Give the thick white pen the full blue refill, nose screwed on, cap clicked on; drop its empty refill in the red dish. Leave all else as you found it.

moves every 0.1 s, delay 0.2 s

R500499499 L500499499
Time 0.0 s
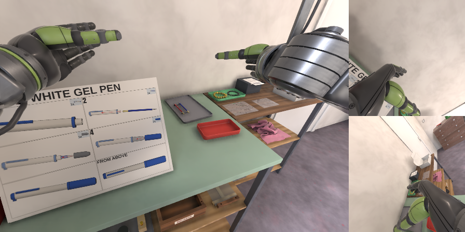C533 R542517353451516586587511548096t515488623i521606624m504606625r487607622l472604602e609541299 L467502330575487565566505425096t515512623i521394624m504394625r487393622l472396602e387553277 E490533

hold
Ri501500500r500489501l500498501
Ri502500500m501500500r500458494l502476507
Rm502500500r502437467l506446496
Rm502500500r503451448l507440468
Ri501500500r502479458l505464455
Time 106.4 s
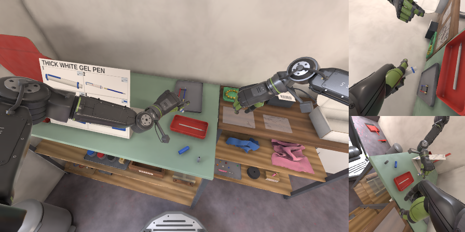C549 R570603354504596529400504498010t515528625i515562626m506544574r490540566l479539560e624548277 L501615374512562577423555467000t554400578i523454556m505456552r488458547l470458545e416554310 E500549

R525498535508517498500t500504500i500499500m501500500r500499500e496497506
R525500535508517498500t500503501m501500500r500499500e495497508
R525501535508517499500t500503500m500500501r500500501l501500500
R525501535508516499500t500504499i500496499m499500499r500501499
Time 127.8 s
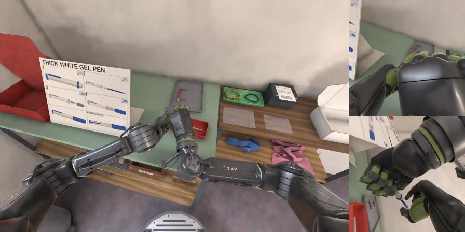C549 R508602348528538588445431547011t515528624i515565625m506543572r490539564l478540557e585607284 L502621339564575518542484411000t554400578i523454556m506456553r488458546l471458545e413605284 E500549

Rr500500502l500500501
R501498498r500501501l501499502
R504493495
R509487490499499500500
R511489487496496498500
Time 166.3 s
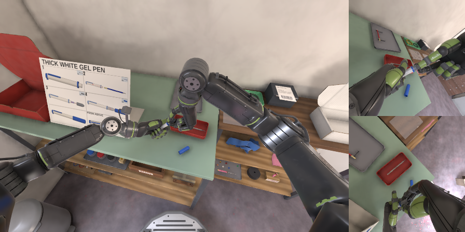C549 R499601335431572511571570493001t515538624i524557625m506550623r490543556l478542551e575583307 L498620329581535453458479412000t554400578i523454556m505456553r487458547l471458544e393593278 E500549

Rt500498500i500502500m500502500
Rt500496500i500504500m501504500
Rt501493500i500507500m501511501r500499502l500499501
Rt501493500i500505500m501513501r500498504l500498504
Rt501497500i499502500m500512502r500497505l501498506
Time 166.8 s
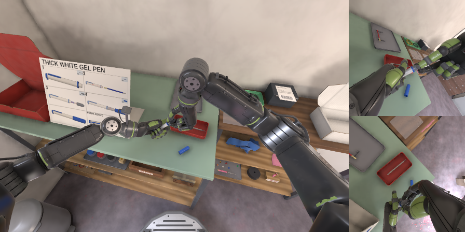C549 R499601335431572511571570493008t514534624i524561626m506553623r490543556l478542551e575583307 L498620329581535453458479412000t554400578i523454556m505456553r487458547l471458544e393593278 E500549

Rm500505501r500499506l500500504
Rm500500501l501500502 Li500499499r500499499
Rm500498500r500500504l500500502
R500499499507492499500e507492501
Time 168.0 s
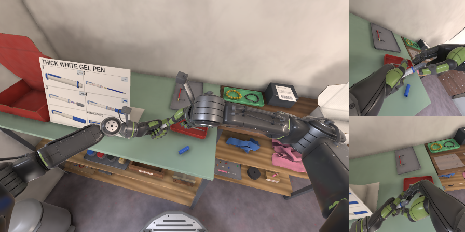C549 R498601335432572510541526587019t515530624i523564626m507564625r490540566l479539559e597578299 L498620329581535453458479412000t554400578i523454556m505456553r487458546l471458544e393593278 E500549

R501499499539460495500e535492472
R501500499539460495500
R501500499538459494500
R501500500538460494500
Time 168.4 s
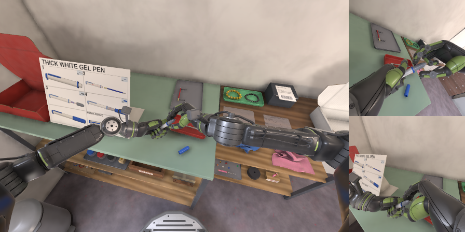C549 R498601335432572511483470594019t515530624i523564626m507564625r490540566l479539560e611576288 L498620329581535453458479412000t554400578i523454556m505456553r487458546l471458544e393593278 E500549

R501498501538460496500
R501499501538459495500e494484513
R501500501538459494500
R501501500537460494500
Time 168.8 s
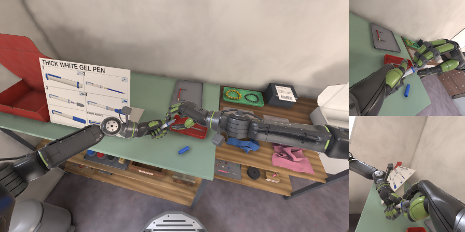C549 R498601335431572511437433539019t515530624i523564626m507564625r490540566l479539560e613568290 L498620329581535453458479412000t554400578i523454556m505456553r487458546l471458544e393593278 E500549

R500499500537460494500
R499498501537460494500e471487527
R499497501537460494500
R499497501538460494500
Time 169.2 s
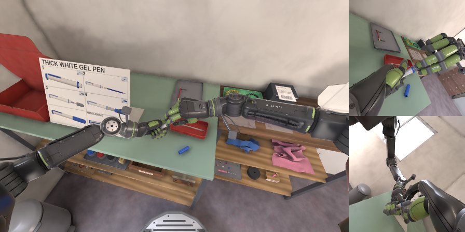C549 R499602335432572511431441458019t515530624i523564626m507564625r490540566l479539560e604564299 L498620329581535453458479412000t554400578i523454556m505456553r487458546l471458544e393593278 E500549

R499498501538460494500
R498497501538460494500
R498497500538460494500
R498497500538460494500
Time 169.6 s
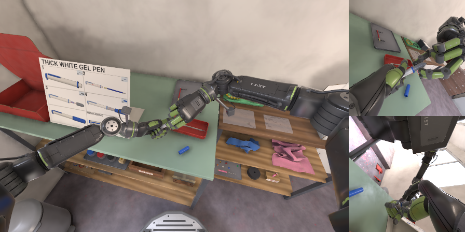C549 R499602335431572511471487405019t515530624i523564626m507564625r490540566l479539560e591556308 L498620328581535453458479412000t554400578i523454556m505456553r487458546l471458544e393593278 E500549

R498497500538460494500e479472509
R499497499531468495500
R500497499516484497500
hold
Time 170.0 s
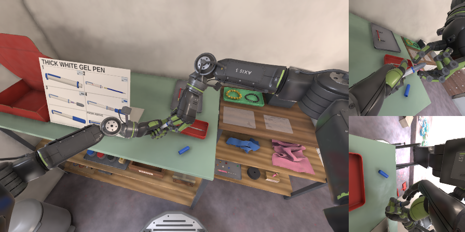C549 R499602335431572510529541413019t515530624i523564626m507564625r490540566l479539560e584546311 L498620328581535453458479412000t554400578i523454556m505456553r487458546l471458544e393593277 E500549

R500499500500500500500
R500499499
R500499499500500499500t500504500i500494500m500495500
hold
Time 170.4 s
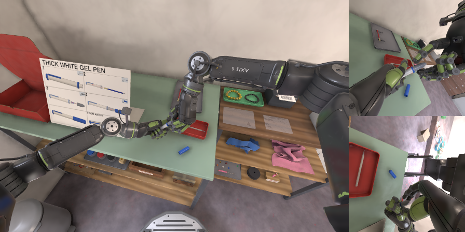C549 R499602335431572511537547420019t515530624i523564626m507564625r490540566l479539560e583546311 L498621328581535453458479412000t554400578i523454556m505456553r487458546l471458544e393593277 E500549

R499498499500500498500t500504500i500494500m500495500
Rt500504500i500494500m500495500
Rt500504500m500495500
Rt500499500i500499499m500495500
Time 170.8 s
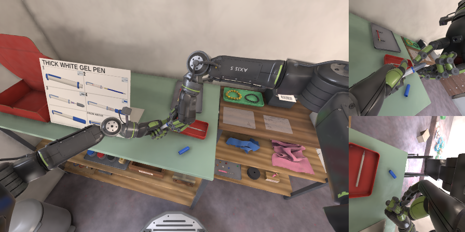C549 R498601335433573510538546420010t515534624i524558626m507559625r490540566l479539560e582545312 L498621328581535453458479412000t554400578i523454556m505456553r487458546l471458544e393593277 E500549

R501499499493508502500t500503499i500496498m500499499
R501500499478524504500t501511497i499492498m499497498r500500498l500500499
R502500499467536505500t501516495i498491498m499495497r500500497l500500497
R502500499463540506500t502516495i498491497m499494497l501500497
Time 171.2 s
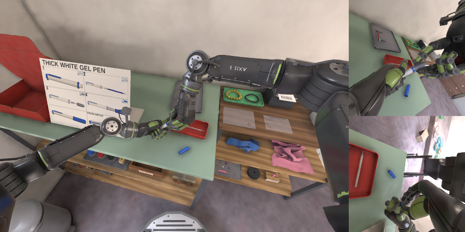C549 R498601335433573511529540413007t515534624i524556625m507555625r490540566l479539560e584548311 L498621329581535453458479412000t554400578i523454556m505456553r487458546l471458544e393593277 E500549

R501500499463541506500t504516494i497491496m500493496r500500497
R501500499463541506500t504518493i497490496m500492496r500500497l501501497 Li500499500m500499501r500499502l500500502
R501499498463540506500t505519493
R501499498463540506500r500500497l500500498e530516480 Li500498500m500498500r500498499l500499499
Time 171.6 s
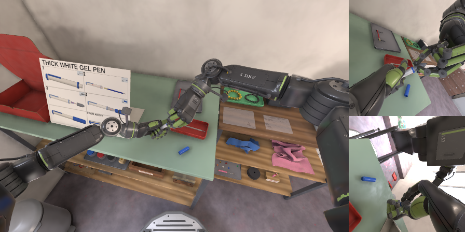C549 R498602335433574510470487405003t514537624i524554626m506555625r491540562l480539556e593558307 L498621328581535453458479412000t554400578i523454555m505456553r487458547l471458544e393593277 E500549

R501500499464541506500l500500498 Lm500498499
R500500498464541506500r499501497l500500498 Li500499500m500499501r500499500l500500501
R500499498464541506500 Lm500499501l500500501
R500499498463541506500 Ll500500501
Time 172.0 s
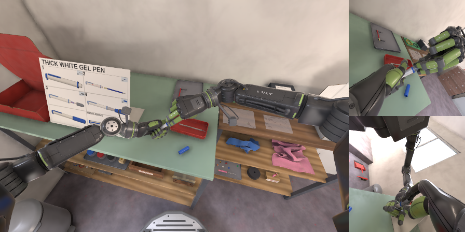C549 R499601336433574510430442459003t514537624i524555626m506555625r491540559l479540553e606564297 L498620328581535453458479412000t554400578i523454556m505456553r487458547l471458544e393593277 E500549

R500499498463541506500i498489495r500501499l500501499 Lr500499501l500500501
R499499498464541506500 Lm500499499r500499500
R499499498464541506500 Lm500498499r500499497l500499497
R499498499463541505500t505518493i497490496r500501499l500501499
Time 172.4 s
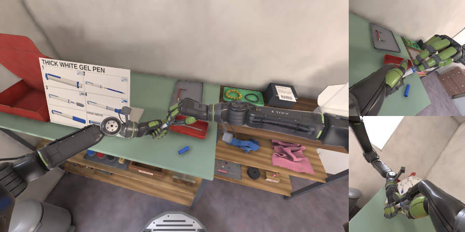C549 R499601335433573509435435539002t514537624i525554625m506555625r490541557l479540552e613567290 L498620329581535453458479412000t554400578i523454556m505456554r488458549l471458546e393593278 E500549

R499498499463541505500
R498498498464541505500 Li500498499
R498498499464541505500e470508525
R498497499463541506500
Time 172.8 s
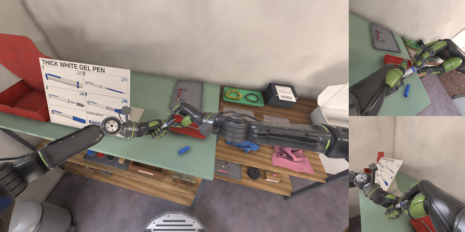C549 R499601335432573510482471594002t514537624i525554625m506555625r490542556l478541551e609573292 L498620329581535453458479412000t554400578i523454556m505456553r488458547l471458544e393593278 E500549

R498497499463541506500e460501529
R498497499463540505500 Li500499500m500499501r500499502l500500502
R498497500463540505500e459499523
R498498500462540505500t507518493i496490496m499490495r499501500
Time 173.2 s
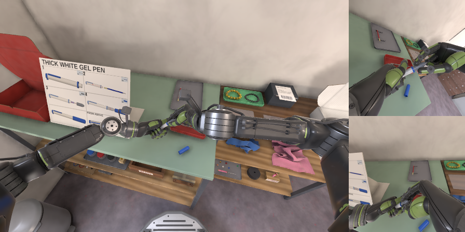C549 R499601335432573511542526587002t513538624i525554625m506555625r490542556l478542551e594574303 L498620329581535453458479412000t554400578i523454556m506456553r488458547l471458544e393593278 E500549

R498498500466537505500t505517493m499491495 Lr500499501l500500501
R498498499473529504500 Ll500500501
R499498499479522503500
R499498500481520503500t506514495i498491497m500492497 Lr500499501l500500501
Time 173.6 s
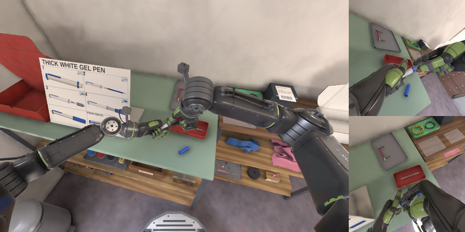C549 R499601335433573511573562529001t511539623i524554625m505555625r490543556l478542551e581576308 L498620328581535453458479412000t554400578i523454557m506456553r488458549l471458546e393593278 E500549

R499499500485516503500t506511497i498493498m500494498e480521497 Li501499499m500498499r500499496l500499496
R500499499492508502500t505511496i498493497
Rt505513496i498492497m500493497
R500499499501500500500t505512496m500494497 Li500499500m500499501r500500501l500500501
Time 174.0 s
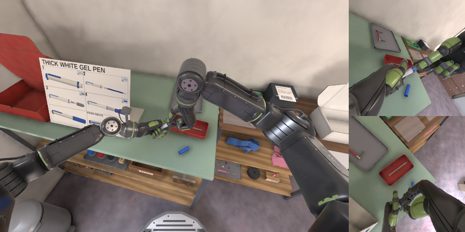C549 R498601335433573510573568494002t512538623i524554626m505555625r489543556l478542551e574582308 L498620328581535453458479412000t554400578i523454556m506456553r488458548l471458545e393593277 E500549

R500499499501500500500t505511496i498493497
Li500498499m499498499r500498499l499499499
Rt505510497i498494498m500495498 Li500499500m499499501r500499501l500500501
Rt504504499i499500499m501500499r500500502l500499501
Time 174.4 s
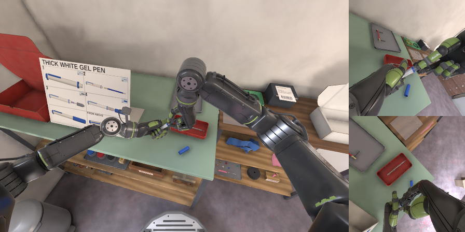C549 R498601335433574510573568493001t512538623i524554625m505555625r489543556l478542551e574582308 L498620328581535453458479412000t554400578i523454556m506456554r488458548l471458545e393593278 E500549

R501499499t504495501i500507500m501506500r501498507l501498506 Li500499499m500498499r500499498l500499498
Rt503492501i500510500m501509500r501498508l501498505
Rt502492501i499509500m500508501l501499506
Ri499505500r500499503
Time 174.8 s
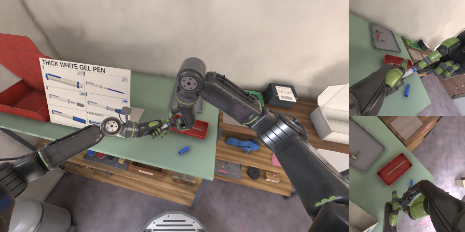C549 R498601335433573510573568493008t514535624i525558625m506559625r490541561l479540555e574582308 L498620328581535453458479412000t554400578i523454556m505456553r488458548l471458545e393593278 E500549

Rt500499500i499501500m500501500
Ri500499500m500499500r500500501l500500501
Rl500500501
hold
R501498499507493499500e507494501
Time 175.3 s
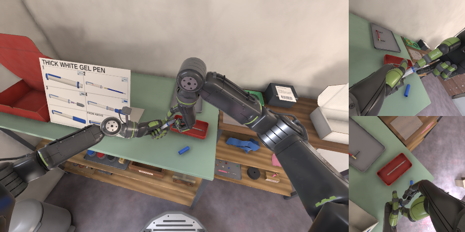C549 R498601335433573510573568493019t515530624i524564625m506564625r490540566l479539559e574582308 L498620328581535453458479412000t554400578i523454556m505456552r488458546l471458544e393593278 E500549

R501498499520478497500e518487501
R501498499531467496500
R501499498535463495500
R501499498535462495500
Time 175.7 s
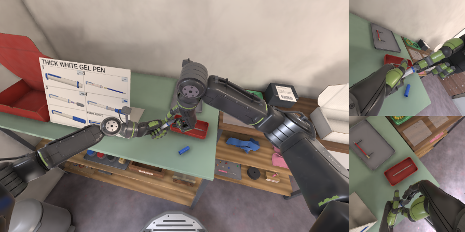C549 R498601335433573510572562531019t515530624i524564625m506564625r490540566l479539560e581578307 L498620328581535453458479412000t554400578i523454556m505456552r488458546l471458544e393593278 E500549

R501499499535462495500
R501499499535462494500
R501499499535462494500
R501499499535462495500
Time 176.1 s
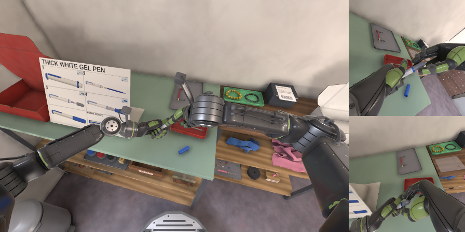C549 R498601335433574510540524588019t515530624i524564625m506564625r490540566l479539560e595578301 L498620329581535453458479412000t554400578i523454556m505456552r488458546l471458544e393593278 E500549

R502500498535462495500
R502500498535462495500e532490475
R501500499534462496500
R501500500534462496500
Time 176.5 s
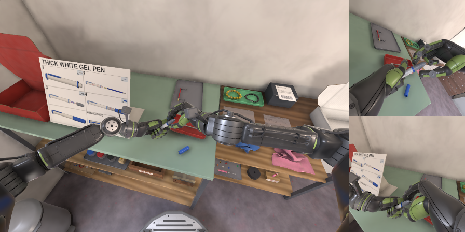C549 R498601335434574510485473595019t515530624i524564625m506564625r490540566l479539560e609576290 L498620329581535453458479412000t554400578i523454556m505456552r488458546l471458544e393593278 E500549

R501500501535462496500
R501499501535462496500
R501499501535462495500e493478515
R501499501534462495500
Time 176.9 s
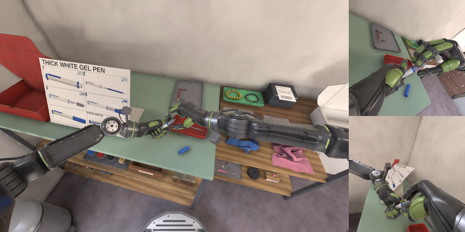C549 R498601335433573511439437547019t515530624i524564625m506564625r490540566l479539560e613567289 L498620329581535453458479412000t554400578i523454556m505456552r488458546l471458544e393593278 E500549

R501500500534462494500
R500499501527469495500
R500499501514484498500
R500498500
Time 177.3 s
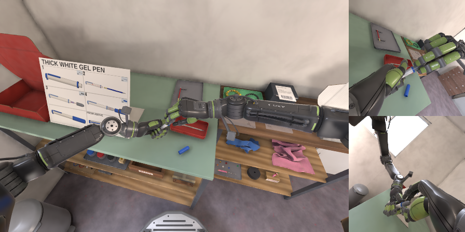C549 R499601335433573511426436478019t515530624i524564625m506564625r490540566l479539560e607562297 L498620329581535453458479412000t554400578i523454556m505456552r488458546l471458544e393593278 E500549

R500498499500500500500
hold
R500498500499500500500t500505500i500496500m500495500
R501497501498499500500
